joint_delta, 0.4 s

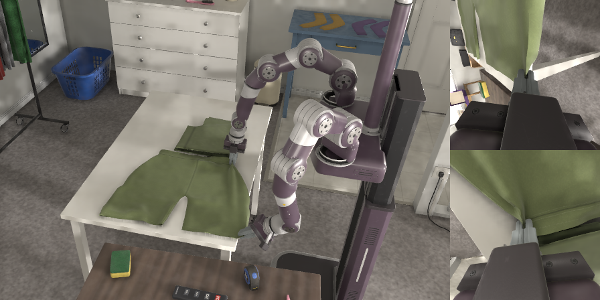R joints -6 60 45 60 -2 11 -82, 464 -150 18, 8 0 -100, 100 -1 8, 4. L joints 47 60 80 58 -49 -61 -109, 339 273 11, 75 -16 -64, -62 14 -77, 5. Torso joints 843. Base. Camera 195 1456 1264, 15 -79 -59, -98 -21 3

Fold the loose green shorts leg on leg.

R498446514536481494520497 L398338561612668493471495 B500500500
